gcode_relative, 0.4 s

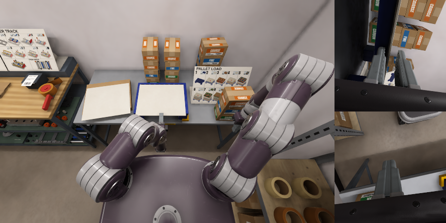R 332 -384 231, -16 12 -98, 3 99 12, 0. L 494 40 105, 100 0 0, 0 0 100, 21. Base. Head 0 58. Camera 11 -2 940, 53 0 -85, 0 -100 0

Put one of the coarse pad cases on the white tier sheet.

T2 G91 G1 X-23.3 Y-0.1 Z0.0
